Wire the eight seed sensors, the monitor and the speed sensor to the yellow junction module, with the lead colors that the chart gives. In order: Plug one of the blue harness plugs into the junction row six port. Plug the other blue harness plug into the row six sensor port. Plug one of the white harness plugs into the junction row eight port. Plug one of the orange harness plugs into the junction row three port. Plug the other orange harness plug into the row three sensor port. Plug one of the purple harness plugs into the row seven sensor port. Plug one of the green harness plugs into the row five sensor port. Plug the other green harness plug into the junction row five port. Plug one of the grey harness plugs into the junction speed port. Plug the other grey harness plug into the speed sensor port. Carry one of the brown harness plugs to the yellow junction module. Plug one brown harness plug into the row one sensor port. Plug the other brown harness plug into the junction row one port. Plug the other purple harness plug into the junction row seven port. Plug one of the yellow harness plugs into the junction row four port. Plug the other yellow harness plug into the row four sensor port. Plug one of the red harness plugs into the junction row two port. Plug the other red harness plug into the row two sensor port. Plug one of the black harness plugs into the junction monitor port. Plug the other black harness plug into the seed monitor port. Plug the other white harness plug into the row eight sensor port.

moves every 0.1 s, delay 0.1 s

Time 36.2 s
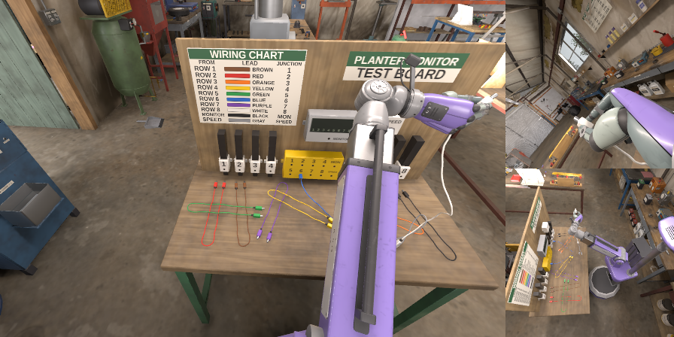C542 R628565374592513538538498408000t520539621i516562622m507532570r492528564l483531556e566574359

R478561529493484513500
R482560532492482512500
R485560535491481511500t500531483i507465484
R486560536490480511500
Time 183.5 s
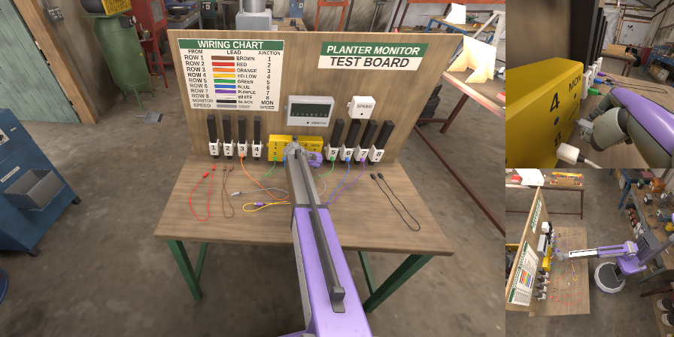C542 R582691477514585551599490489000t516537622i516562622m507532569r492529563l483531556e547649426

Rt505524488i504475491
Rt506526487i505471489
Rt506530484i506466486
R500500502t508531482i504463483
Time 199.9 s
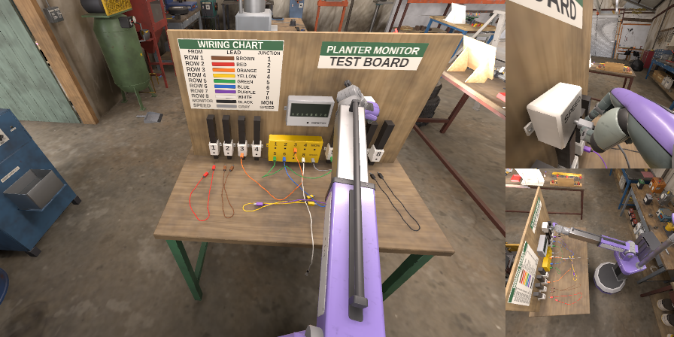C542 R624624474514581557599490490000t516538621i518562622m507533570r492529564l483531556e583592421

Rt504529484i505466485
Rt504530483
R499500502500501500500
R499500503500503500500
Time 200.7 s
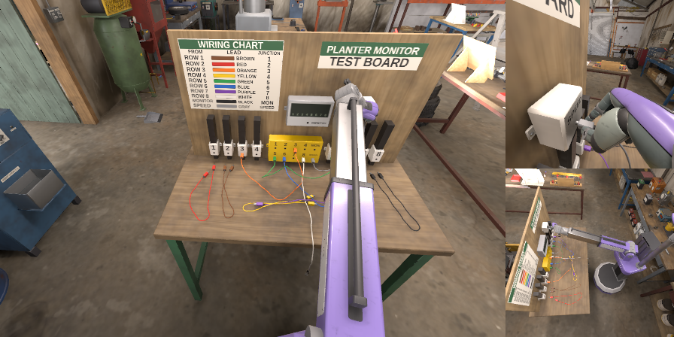C542 R624624475516581556598492484000t514539621i516562622m507533570r492529564l483531556e582592424

R500501507501503507500
R500501507501502508500
R500501508501501509500
R500501508502500509500
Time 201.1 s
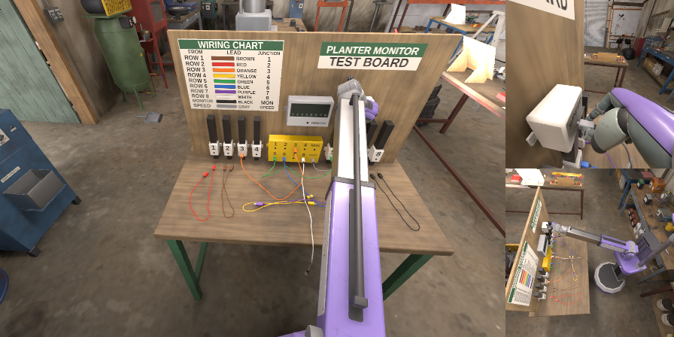C542 R624624476511582556598502479000t513539620i516562622m507533570r492529564l483531556e584590427

R501501508502500507500
Rt508527485i507465484
R499501505500499501500
hold
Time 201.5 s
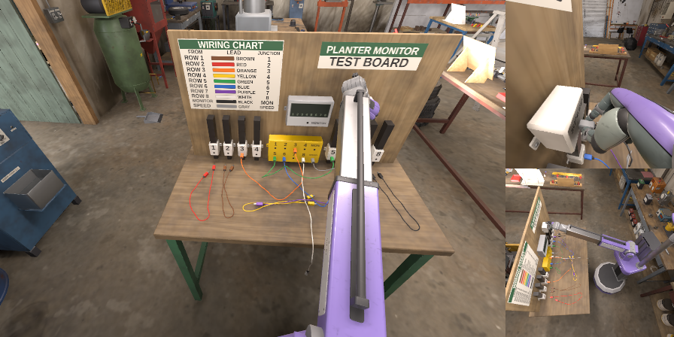C542 R624624477505581558597509479000t513540620i516563622m507533570r492529564l483531556e587587428

hold
R499502502t509524488i506468487
R499502500t504511496i502485496
Rt499500500i500501500r500500501l500500501
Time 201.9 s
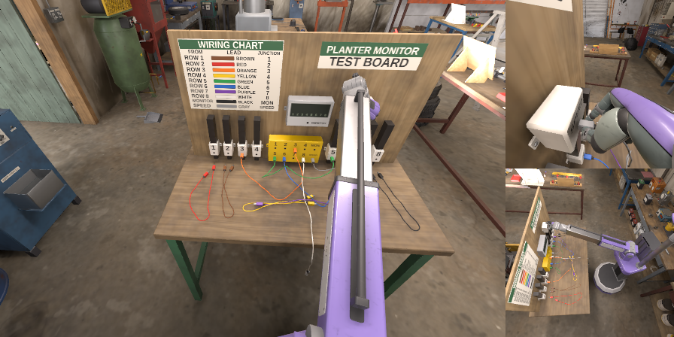C542 R625624477504582558597509480000t514539621i516563622m507533570r492529564l483531556e588587427

R499501501t499500500r500500501l501500500
Rt499499500r500500499l501500500
R499499499i500499500r500500499l500500499
R499491493t500498499i500501500
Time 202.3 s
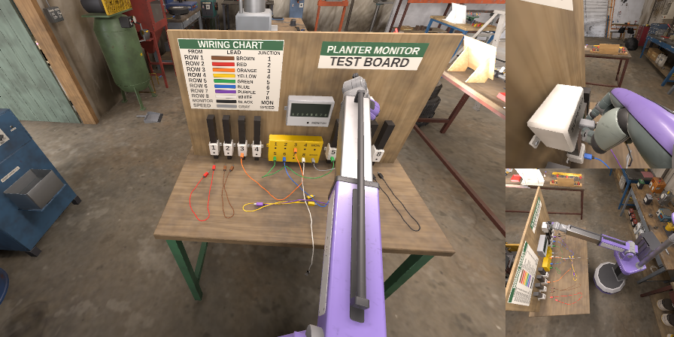C542 R624624477504582558597509480000t513538621i515565623m507533570r492529564l483531556e588587426

R497482485499501500500t501493500i500505500m500500503r500500502l500500502
R489475472495503499500t501488501i500508500m500502505r499501507l500500505
R478474461491504498500t502489501i500508500m500502508r499501506l500500510
R468491457491504498500t501493501i499504500m500502511l500501510
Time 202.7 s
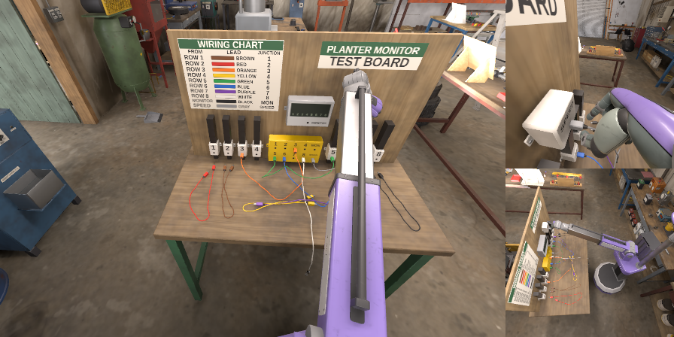C542 R621617469506584554597508477009t514529621i515572623m507534574r492529568l483531559e585582422

R462511458492503499500i499500500r500501503l500501506
R460524461494502499500i500497500m500501504r500501503l500502504
R459528462495501500500i500497500m499501503r500501503l500501502
R459530462496501500500m499501503r500501503l500501502
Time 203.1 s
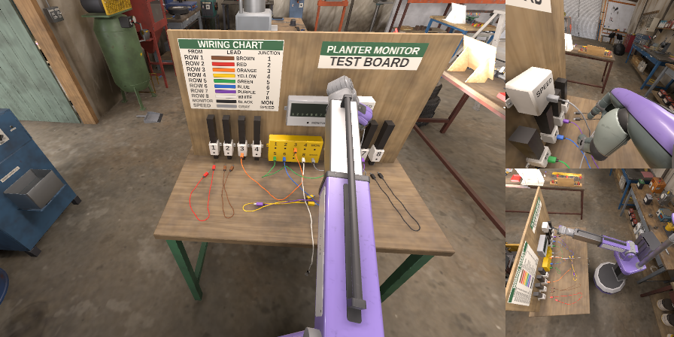C542 R606622452510589545596503473015t514525622i515573623m507535583r492531574l482532566e571583411

R459530462496501501500t501500500r500501503l500500502
R458530461496501501500i500499500m500501502
R459529462496502501500l500500503
R458529464m500500501
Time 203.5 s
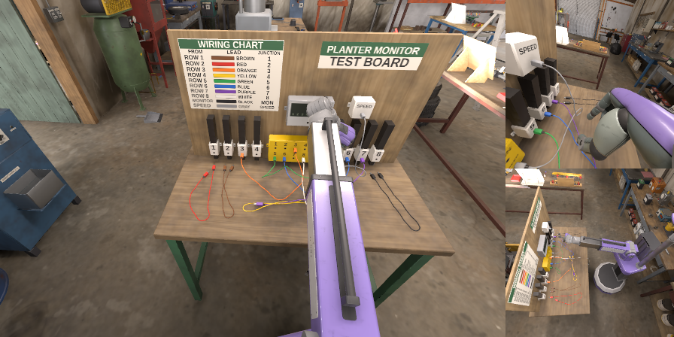C542 R587636435510591541596502471014t515525622i515571623m506537586r492532577l482532569e552596394

R457531466497501500500
R456531467497501500500
R455532469497501501500
R454532471
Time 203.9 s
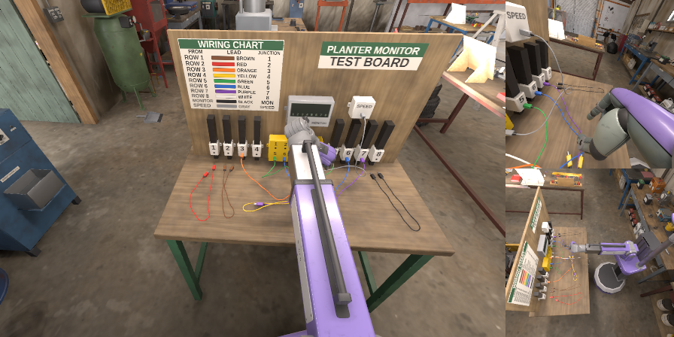C542 R571647423511592538595501470014t515525622i515571623m506536587r492532578l482532570e540604385

R454532471498500501500
R455531471497500501500
R454532471497501501500
R454532471
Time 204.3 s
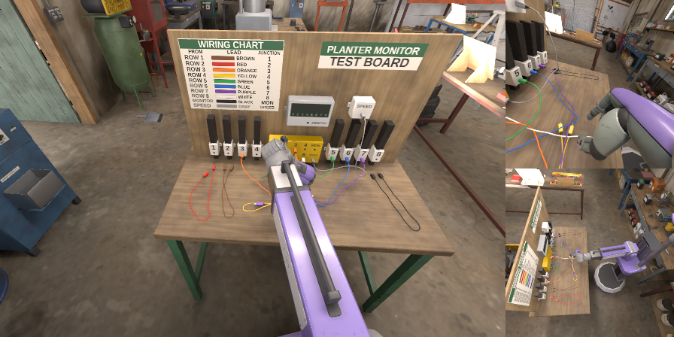C542 R552660411511593536595501469014t515525622i515571623m506536587r492532578l482532570e525615375

R455532471498501500500
R455532471
R456530473498500501500
R468522479498500501500
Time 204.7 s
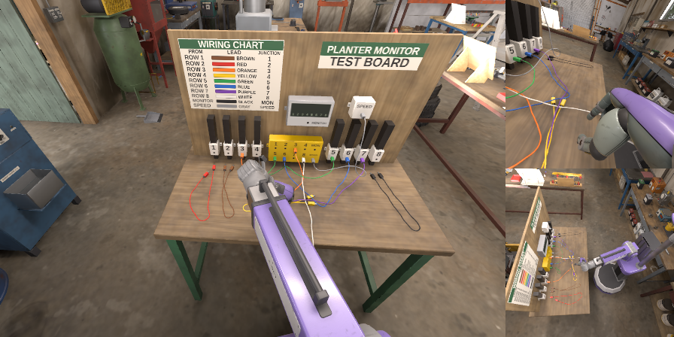C542 R533674399512593534595500468014t515525622i515571623m506536587r492532578l482532570e509626365

R481514487498501501500
R493506495
R498502498
hold
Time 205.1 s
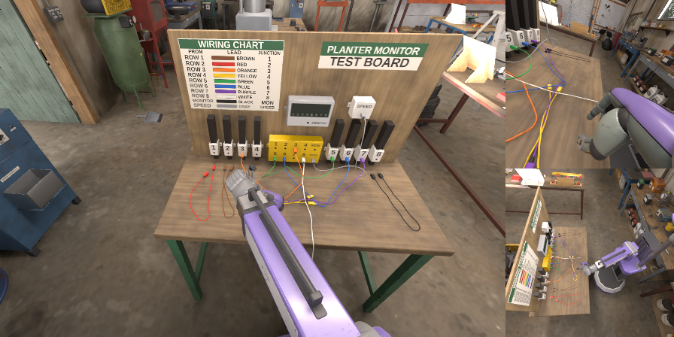C542 R525679395512594532594500467014t515525622i515571623m506536587r492532578l482532570e502631361

hold
R501499500
hold
hold
R501500500
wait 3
B500502499
B502509498
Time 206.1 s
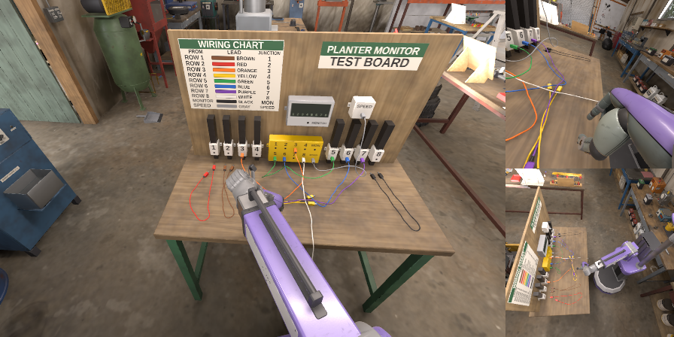C542 R525679395511594532594500467014t515525622i515571623m506536587r492532578l482532570e502631361

B505519496
B509530493
B511539491
B513546489
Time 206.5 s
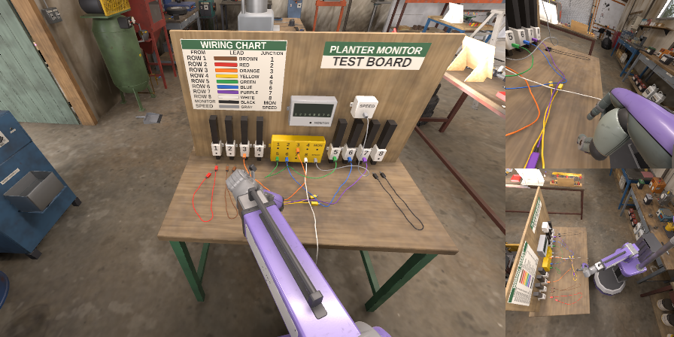C542 R525679395511594532594500467014t515525622i515571623m506536587r492532578l482532570e501631361

B515554487
B517559486
B519563484
B520565484
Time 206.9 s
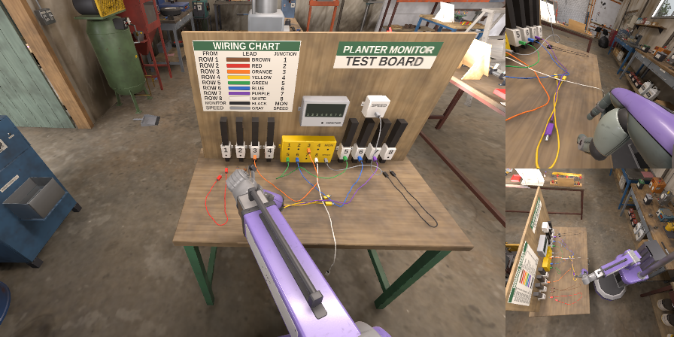C542 R525679395511594532594500467014t515525622i515571623m506536587r492532578l482532570e501631361

B519566484
B519566484
R501499500 B518563485
B517559486
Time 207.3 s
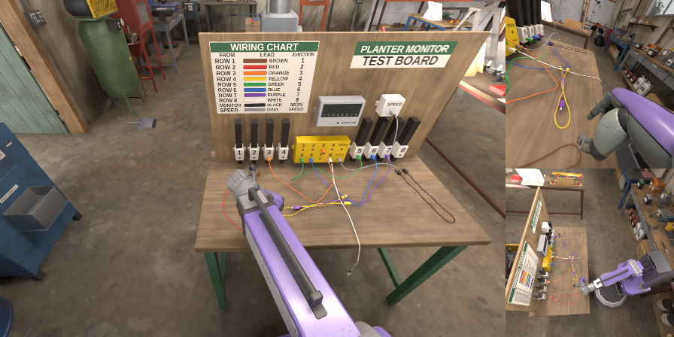C542 R525679395511594532594500467014t515525622i515571623m506536587r492532578l482532570e502631361

B515552487
B513545489
B510537491
B508528493
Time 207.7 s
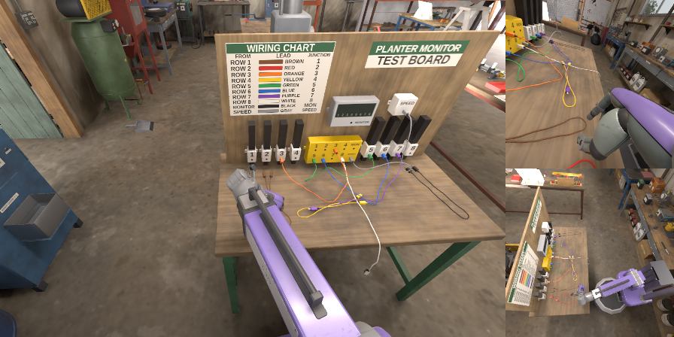C542 R526679395512594532594500467014t515525622i515571623m506536587r492532578l482532570e503630361

B505518496
hold
hold
hold
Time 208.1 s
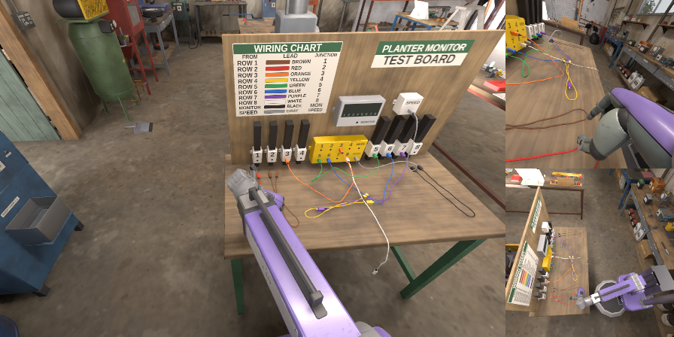C542 R526679395512594532594500467014t515525622i515571623m506536587r492532578l482532570e503630361

hold
hold
hold
hold
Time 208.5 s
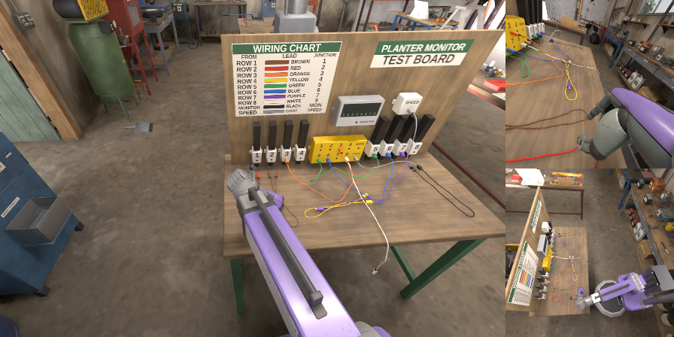C542 R525679395512594532594500467014t515525622i515571623m506536587r492532578l482532570e502631361

R502499510502499500500
R503499523503498499500
R504498540506497499500
R505498554508497498500
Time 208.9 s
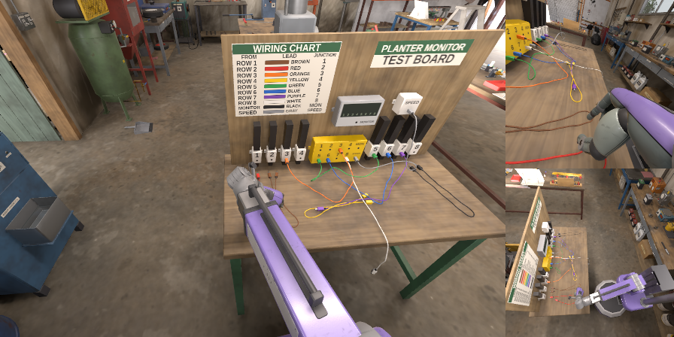C542 R526679402512593535595500469014t515525622i515571623m506536587r492532578l482532570e502631365

R505497561509496498500
R505497562510495498500t500501500i500496499
R506497562510495499500t500505500i501493499
R506498562510496499500t500508500i501493499
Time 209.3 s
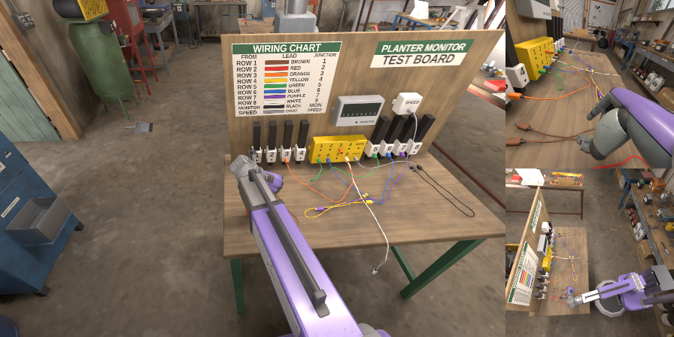C542 R528678427512588547597501474012t515525622i515568623m506536587r492532578l482532570e502632382

R506499562510496499500t500510500i501493499
R506504557510496499500t500504500
R504525537507497499500t500504500i500496500
R502545516t500502499i499505501r500499500
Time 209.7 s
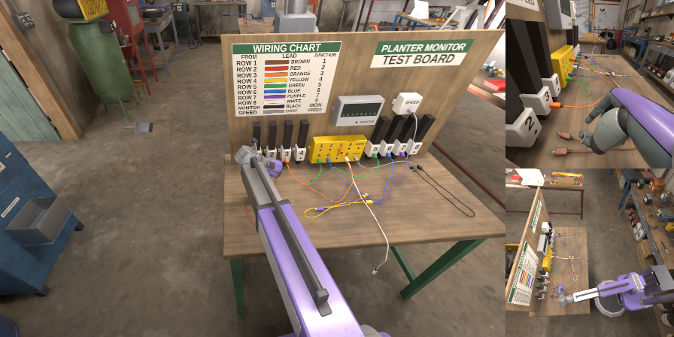C542 R530679452510581557598502480000t515534622i516560622m506536587r492532578l482532570e503636400

R501541503502499500500t501513495i501495499m500499497r500499497l501500498
R501525499t500501500i500505501m500500499r500499500l500500501
R501510498t500499501i500501500m500500501
R501502499i500499500m500500501
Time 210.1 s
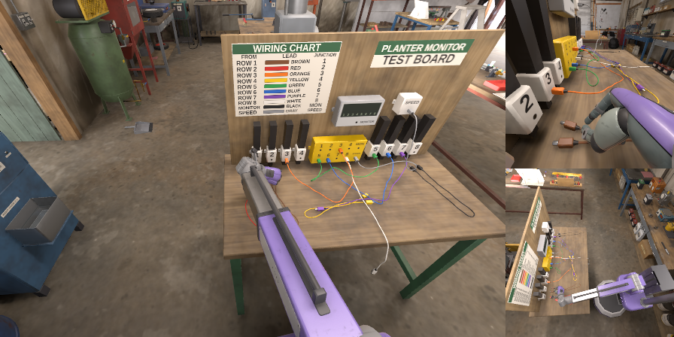C542 R530694454510580559598502481000t516539620i516561622m506536586r492531577l482532570e504650403

Rt501509496i502485496m500500499r500500498l501500499
Rt500499501i499504501m500501500r499500500l501500500
R502499501501500500500t499498501i499506501
R505502507504498499500i499505501m500500501
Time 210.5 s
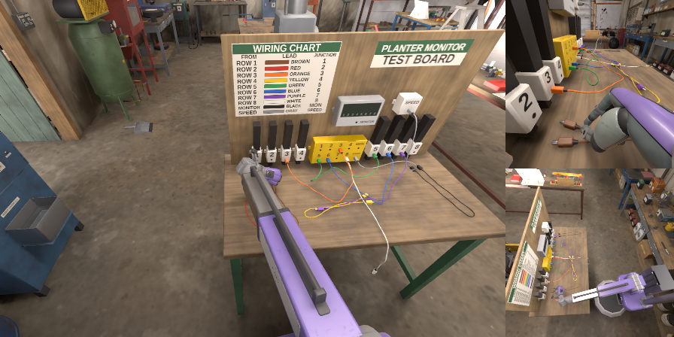C542 R530694454510580559598502481000t516540621i516558622m506537586r491531578l482532570e504651403

R509505515508495499500t500505498i501491498m500499500r500500499
R511507519510494499500t502519491i504477492m500498496r501499496l501500497
R511507518510495499500t500492501i499506501m501500500r500500499l500501500
R507505511507497499500t500486502i498514502m500500501
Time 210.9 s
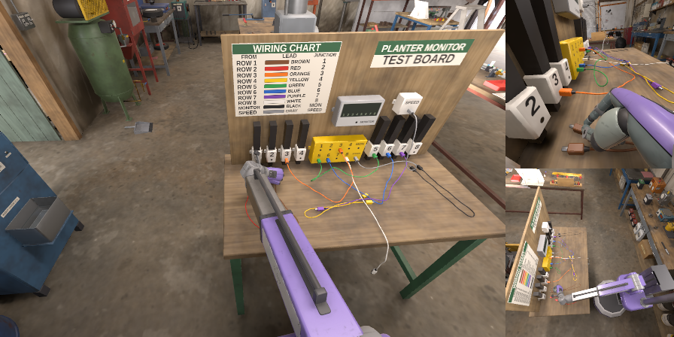C542 R533697461507573568599502487000t516542620i518552620m506536586r492531577l482532569e507655404

R503504504
R501503500t500493501i499507501l501500501
R501502500l501500501
R501502500
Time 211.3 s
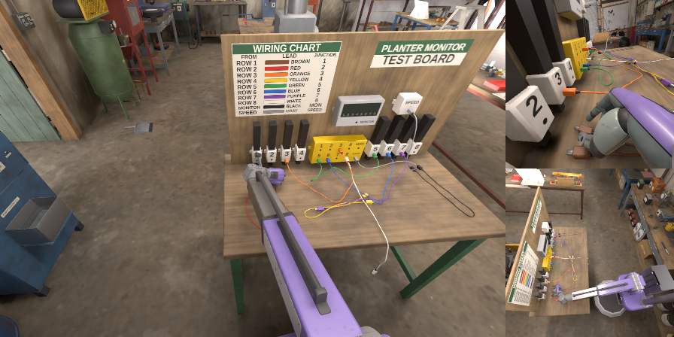C542 R534699463506570571599502489009t515528622i515567623m506536587r491531578l481532570e509659404

R501502500
R501504500
R501506500
R500507500
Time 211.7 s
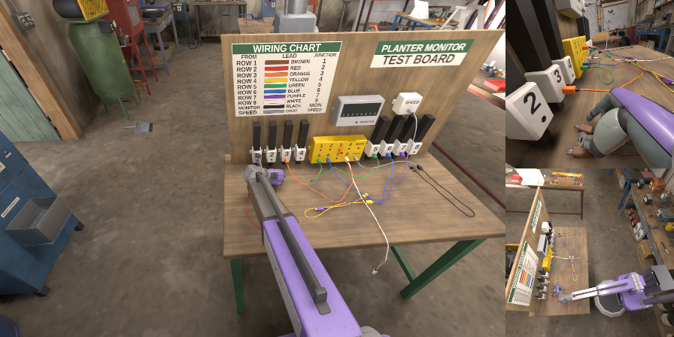C542 R535700464506570571599502489009t515528622i515568623m506536587r491531578l482532570e509660405

R500507500t500503500i500498500
R501505500t499505500i500495499
R501503500t498504500
Rt497503500
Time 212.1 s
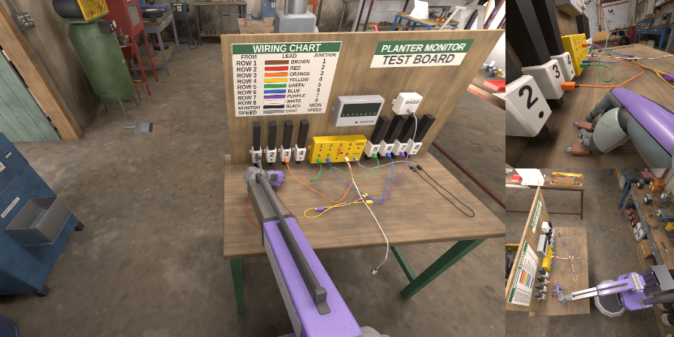C542 R535703464506570571599502489001t517534622i516564622m506536587r491531578l482532570e509663405

Rt498503500i500501500
Rt499503499i501500500m500500499
Rt501516493i502485496m500499496r500499497l501500498
Rt503528485i505472490m500498496r501499496l502499496
Rt502522489i503477492m500498496
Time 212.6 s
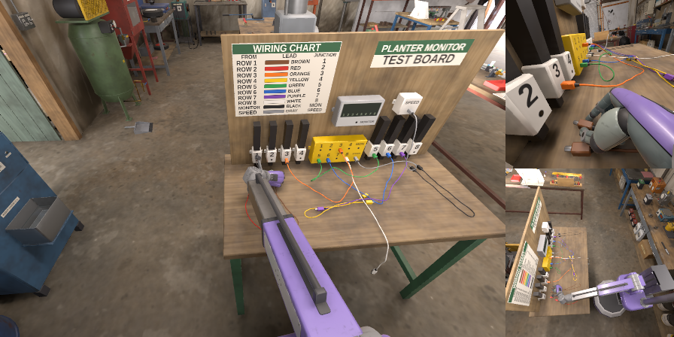C542 R535703464506570571599502489000t516537621i516563622m506536586r491531578l482532570e509663405

Rt501513494i502486496m501498496r500499496l502500496
Rt501511496i502488497m501498496r500499496l501499496
Rm500499496r500499496l501499496
Rm500499496r500499496l501499496
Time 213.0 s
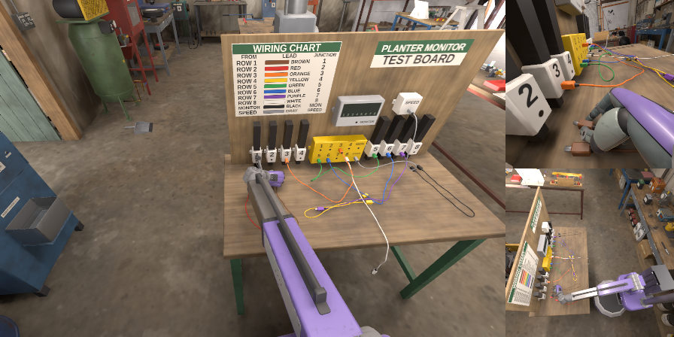C542 R535703464506570571599502489000t516538621i516563622m507533580r492529572l483531564e509663405

Rt501512495i502487497m500499496r500499496l501500496
R501492500m500499496r500499496
R501482500m500499496r500499496l500500498
R502463499499500500500t501513495i502486496m500499496r500500496l500500498
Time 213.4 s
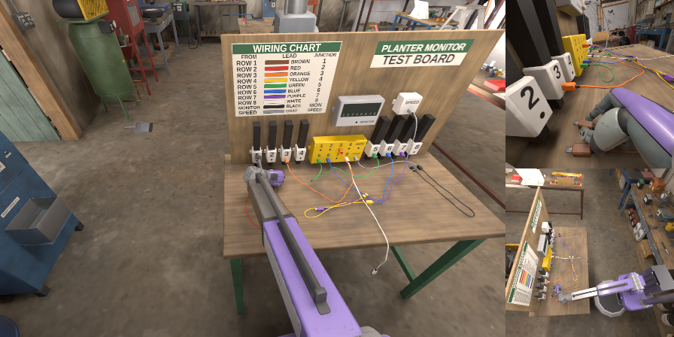C542 R535700464506570571599502489000t516538621i516563622m507532575r492528568l484530559e509660405

R506447499
R522448499499499499500i502485496m500500497r500500497l500501499
R539459499500497497500t502517493i503482495r500500497
R554472500499496497500t502521491i503478493m500501498
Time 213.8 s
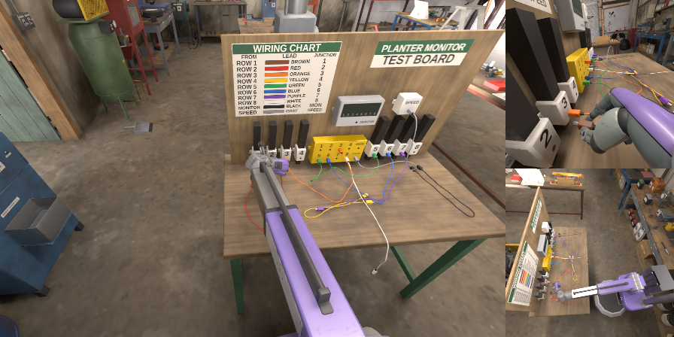C542 R540683464506571570599501490000t516538621i516563622m507532572r492528565l483531557e512646405

R560480500498496497500t502517493i503482495
R563485501497496496500t502515494i503483495m500500499l501500500
R563486501497497496500
R563487501496497496500
